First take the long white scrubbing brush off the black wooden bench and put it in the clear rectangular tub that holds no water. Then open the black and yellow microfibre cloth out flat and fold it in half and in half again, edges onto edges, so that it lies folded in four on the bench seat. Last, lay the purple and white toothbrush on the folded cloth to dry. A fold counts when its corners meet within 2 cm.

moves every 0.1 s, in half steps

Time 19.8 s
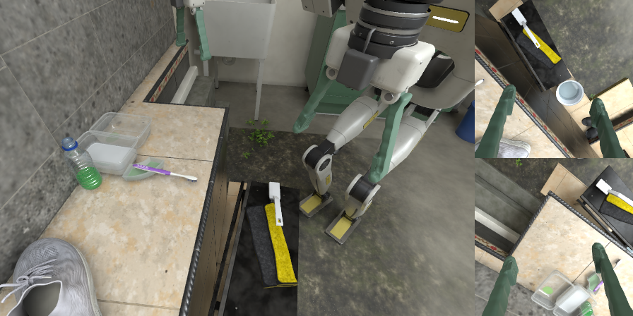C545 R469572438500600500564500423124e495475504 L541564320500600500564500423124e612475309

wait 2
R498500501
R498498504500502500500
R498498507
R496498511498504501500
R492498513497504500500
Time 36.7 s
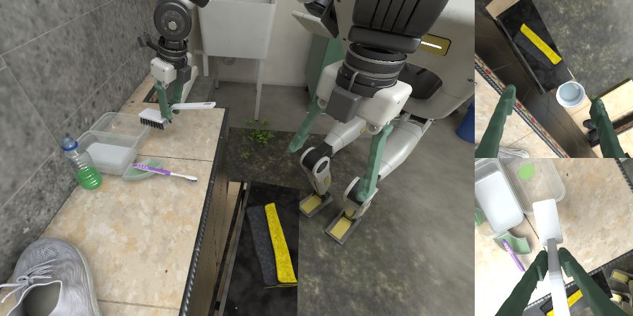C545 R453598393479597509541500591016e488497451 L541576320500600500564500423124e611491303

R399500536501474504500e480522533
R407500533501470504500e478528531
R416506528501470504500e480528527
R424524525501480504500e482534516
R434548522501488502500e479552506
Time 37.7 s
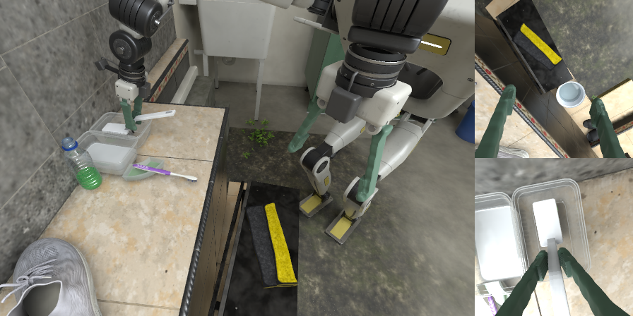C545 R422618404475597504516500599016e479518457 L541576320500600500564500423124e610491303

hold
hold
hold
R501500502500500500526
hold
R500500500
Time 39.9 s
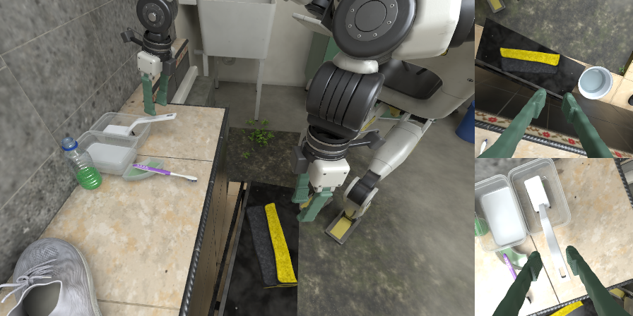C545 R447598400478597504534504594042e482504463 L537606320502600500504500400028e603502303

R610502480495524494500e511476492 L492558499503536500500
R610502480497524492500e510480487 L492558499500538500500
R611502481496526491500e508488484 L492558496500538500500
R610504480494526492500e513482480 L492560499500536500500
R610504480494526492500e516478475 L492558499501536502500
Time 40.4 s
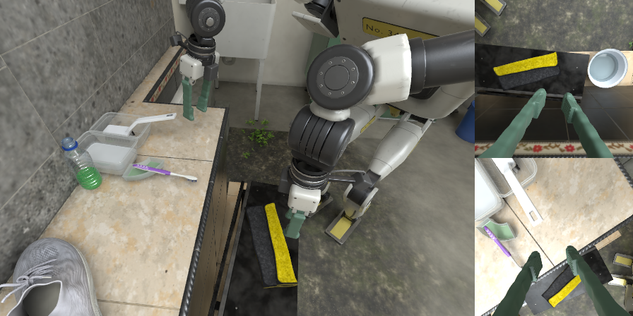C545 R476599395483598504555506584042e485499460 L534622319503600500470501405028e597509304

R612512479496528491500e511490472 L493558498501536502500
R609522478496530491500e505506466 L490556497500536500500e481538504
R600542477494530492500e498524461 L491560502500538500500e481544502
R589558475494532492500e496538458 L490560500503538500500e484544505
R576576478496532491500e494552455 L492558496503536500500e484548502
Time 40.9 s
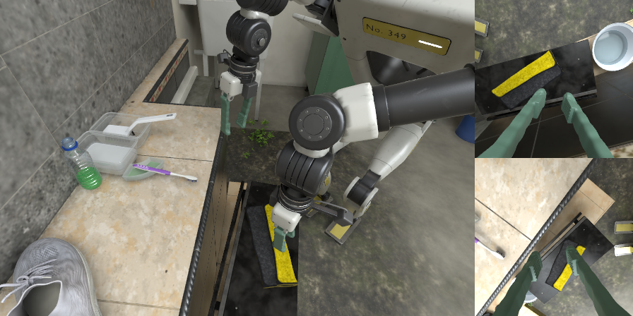C545 R503609389490599503576506565042e487502450 L532637319504600501439503421028e592520306

R559588478497530490500e492562453 L493558498500536500500e485550504
R541600482498526491500e492572459 L492560499500536500500e486548508
R528604484498524494500e491576464 L489558498500536500500e487550510
R522606486498524494500e493580470 L492558499501536502500e489552506
R516606485498526494500e495582476 L493558500503538500500e489556508
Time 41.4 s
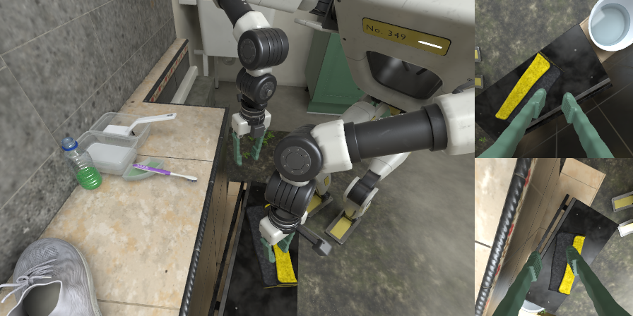C545 R512636384498600504590501544042e485521439 L530653318504600501416504446028e588534308

R514608485498526494500e495592484 L492558499502538499500
R514608485498524494500 L492556499500538500500e486546518
R514604485496524495500 L492546499501536502500e491544512
R513600488496526495500 L496542498501534502500e494542509
R512594489496522495500 L496550498500528500500e493548518
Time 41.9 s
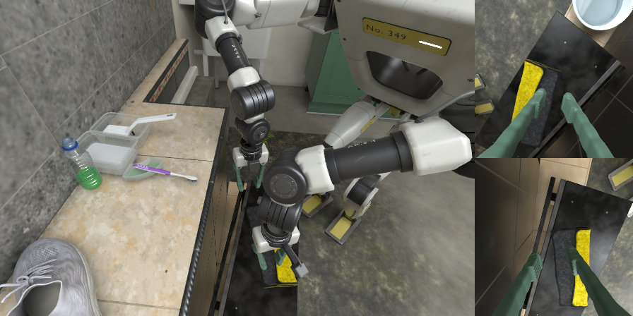C545 R515664381504600502598496522042e486544434 L528667318505600501403505477028e585546312

R510596493498514497500 L496570501500518500500e492568526
R505598494 L496588501500510500500e494582535
R503598498 L496594498e495586544
R502584499 L500584500e498580544
R500562500 L500562500e500560540
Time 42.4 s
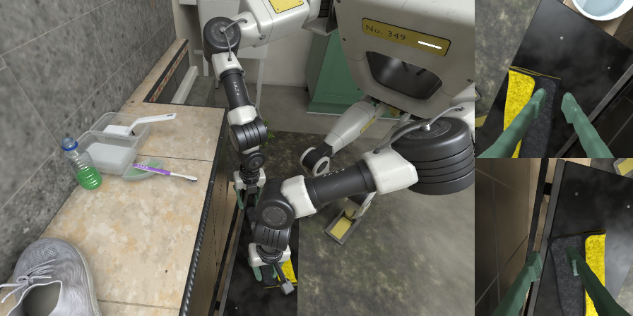C545 R517689379505600502598495518042e491562430 L527689318506600501402506483028e584567322

R500534500 L500534500
L500512500
hold
hold
R500500500500502500500
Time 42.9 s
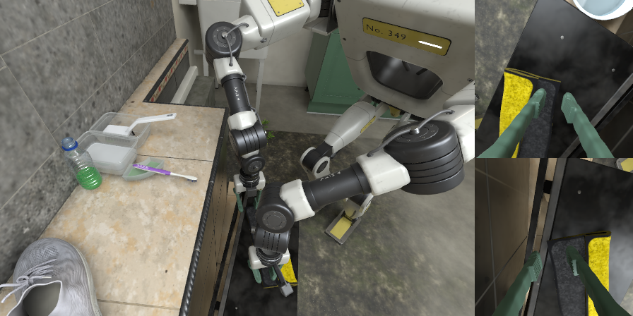C545 R517691380505600501598495518042e492565430 L528691318505600501402505483028e583571326

hold
Le504514502
Le506520505
Le505520506
Le503516508
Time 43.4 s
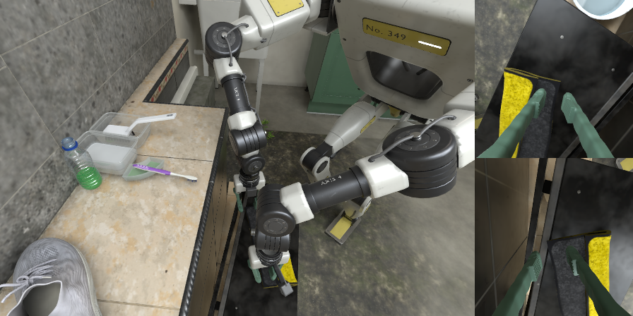C545 R517691380505600501598495517042e492565430 L527691318505600501402505483028e584574326

Le503516508
Le503514508
Le503512508
hold
Le503510508
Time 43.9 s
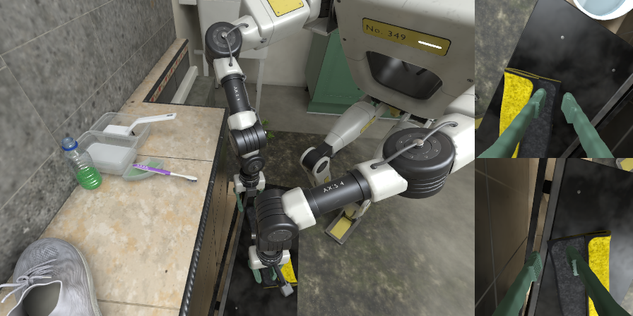C545 R517691380505600501598495517042e492565430 L527691318505600500402505483028e585577328

hold
Le504510505
hold
hold
Le508510497
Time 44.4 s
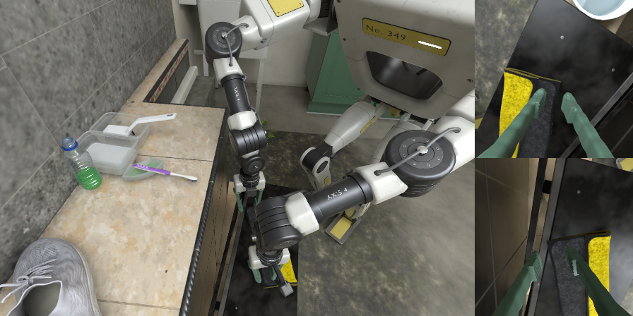C545 R517691380505600501598495517042e492565430 L527691318505600500402505483028e585579329

hold
Le512514493
hold
Le512514493
hold
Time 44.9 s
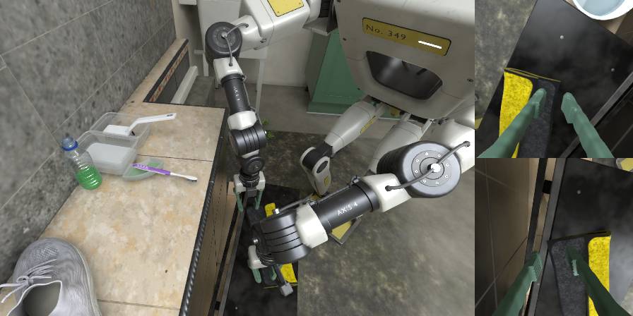C545 R517691380505600501598495517042e492565430 L528691318505600501402505483028e588583328

R500500500 Le514516492
hold
hold
L500500500
hold
hold
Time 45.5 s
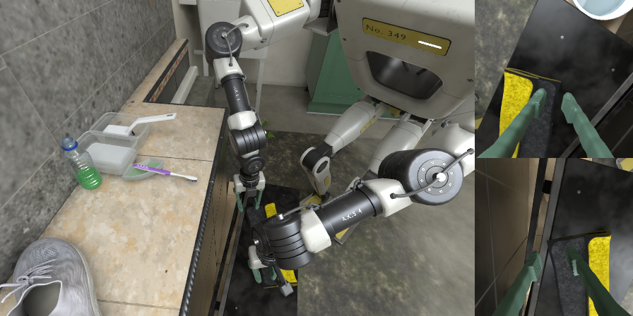C545 R517691380505600501598495517042e492565430 L528691318505600501402505483028e590585327

R500516500498498501486 L503518500500498500500
R500532500498498504500 L503534500
R501538502 L501538502
R499532498 L497532500e494504522
R498520501 L499520498e502508509
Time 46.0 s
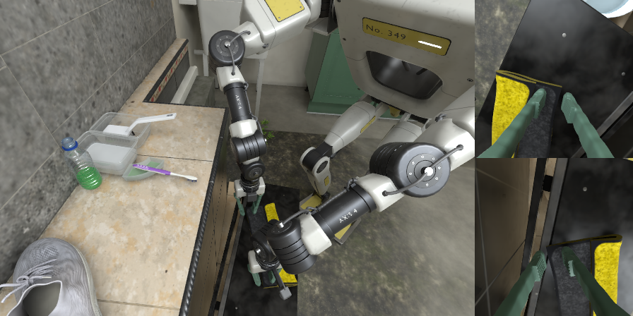C545 R517699379503600501598497518028e494570429 L528699318506600501402506482028e587585332

R500508500 Le503504500
hold
hold
R500504500498500501472 L500504500501500502472
hold
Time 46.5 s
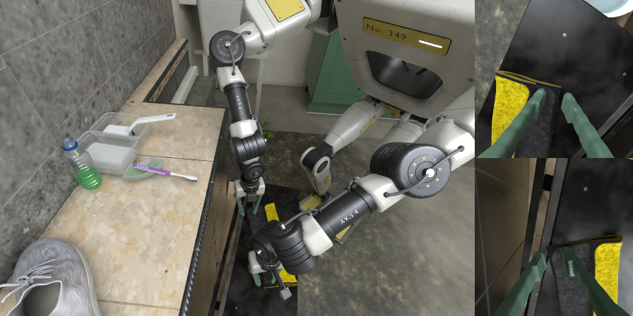C545 R517699380503600500598497518027e494570429 L528699318505600501402505482027e588585332

hold
R498502501501500502500 L499504498
R498502501
hold
hold
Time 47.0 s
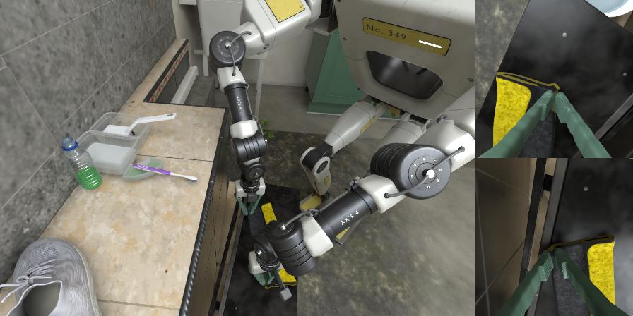C545 R517699380502600500598498518003e494571429 L528699318505600501402505482002e588585332

R500502500
hold
L500504500
R500504500
hold
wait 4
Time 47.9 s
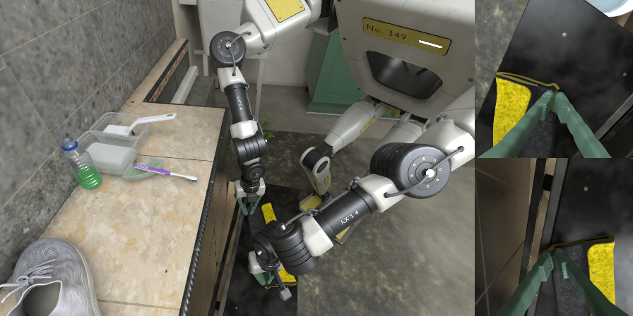C545 R517699380502600500598498518003e495571429 L528699318505600501402505482002e588585332

Le508510494
Le519522488
Le526530485
Le529534488
Le528536494
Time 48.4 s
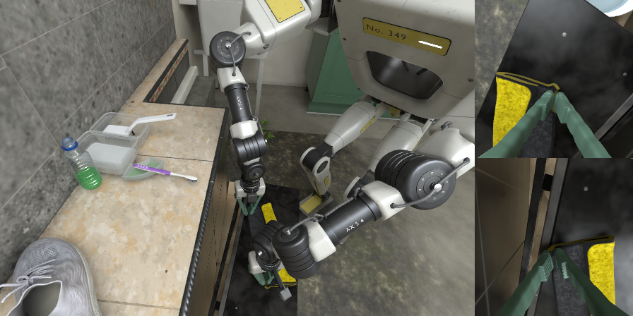C545 R517699380502600500598498518003e495571429 L528699318505600501402505482002e592591330

Le527534500
Le528536504
Le526536508
Le526536511
Le524534515
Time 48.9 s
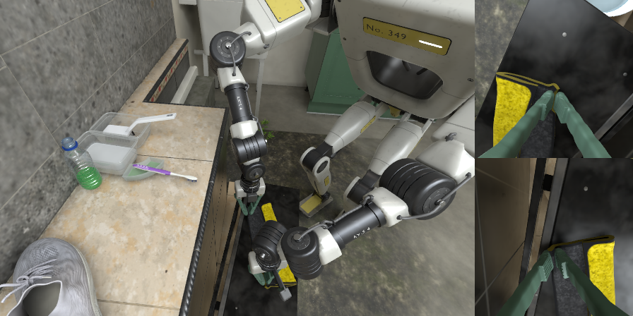C545 R517699380502600500598498518003e495571429 L528699318505600502402505482002e599599331

Le523534518
Le522532519
Le518530521
Le518528524
Le515524524
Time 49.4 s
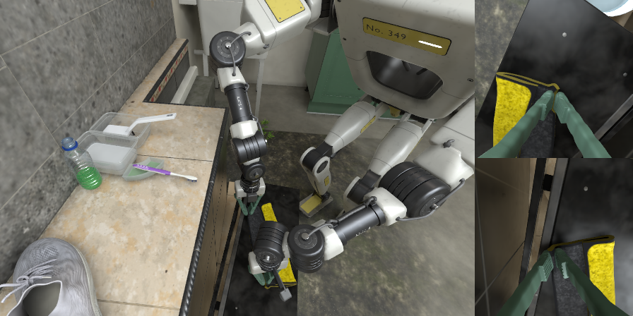C545 R517699380502600500598498518003e495571429 L528699318505600502402505482002e604607336

Le514522522
Le512520523
L502504499497500500500e511516522
R500500500 L502500499e510516520
R513480500500502500500 L507482500496502501500e522524519
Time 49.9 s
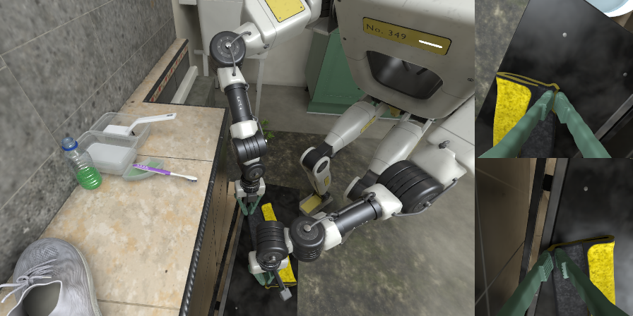C545 R517699380502600500598498518003e495571429 L528699318505600501402505482002e606611341

R527456502500506497500 L516458501494506502500
R537440502500508497500 L521440502494508502500
R542436503502508499500 L522436503496508501500
R547440502502508499500e494468492 L525438504496506501500
R551442502502508499500e498470487 L530442503496508501500
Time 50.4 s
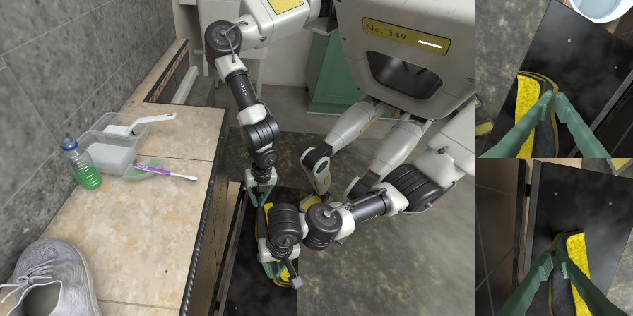C545 R527685380503600500599497512003e492563430 L534685319503600497401503488002e616619347

R558448504502510499500e504478485 L532446503493510500500
R561452504500512500500e508484481 L532448503490512500500
R561456504501514502500 L535452504490514500500
R562456503501512502500 L537456502493514500500
R565456503501510502500 L537458502493512500500
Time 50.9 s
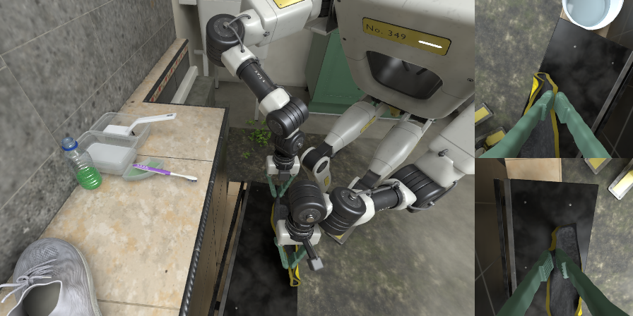C545 R543671381503600500600497501003e494559424 L543671320500599489400500499002e624625353

R565458503501512502500 L535460504493510500500
R559464506501514502500 L528464507490512500500e526512505
R548474507501514502500 L516474508488516501500e525510496
R508504511500514500500 L490504510490514500500
R467534512500512500500e484514525 L460534510493510500500
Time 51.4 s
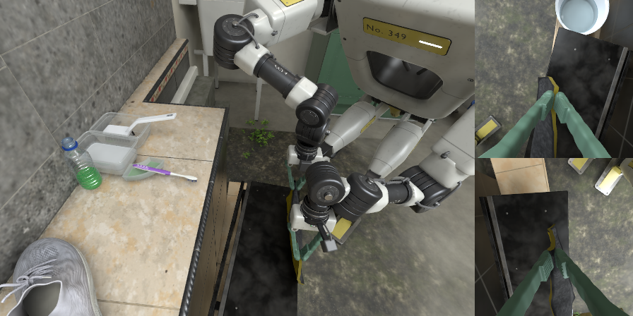C545 R555664383501600500599499489003e498558418 L548665322497598480401499511001e630628353

R445552514500510500500 L443550510494510499500
R441554512500508500500 L441552512496510501500
R444552512498508501500 L444552512494510502500
R444552512498508501500 L444554512494508502500
R446554511498506501500 L444554512
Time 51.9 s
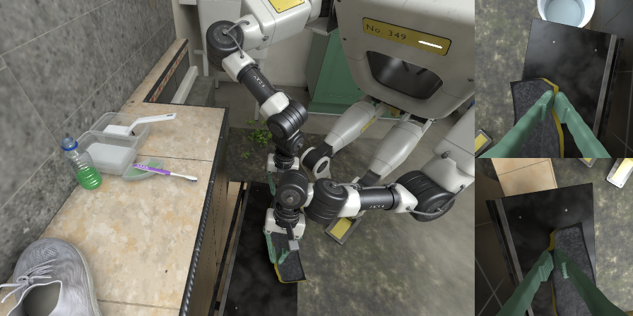C545 R540678386501600500598499481003e493564428 L533679325496596474402501519001e623623344

R446558511e490522527 L446556511501502502500
R448558511 L447558512
R450556510 L448556514
R456550508 L456550511
R463540508 L463540508
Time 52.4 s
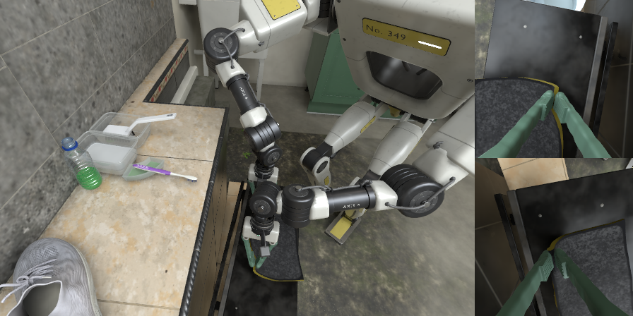C545 R527693389501600500598499480003e491571436 L519693327496597474402501519001e609613342

R479524506 L478524504
hold
R500500500501500502500
hold
hold
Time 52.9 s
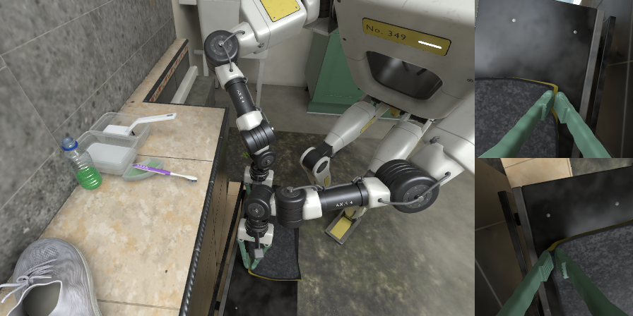C545 R524696390500600500598500480003e491573437 L517696328495597475402500519001e605611343

R502498499500502500533 L500500500500502500535
L498500501
hold
R498498501 L498496501
R491482502 L491480502
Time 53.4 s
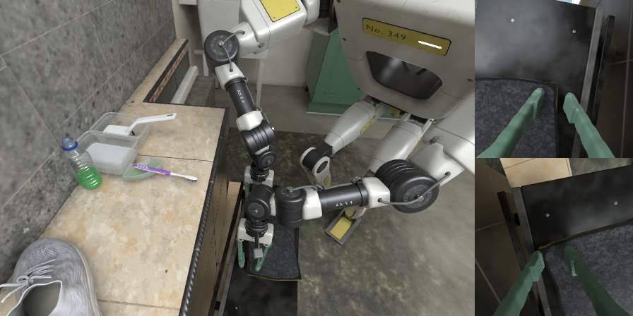C545 R524696390500600500598500479036e491572437 L516696328495597475402500520037e605611343

R484466502e486470508 L485466504
R487472502 L485472504
hold
hold
hold
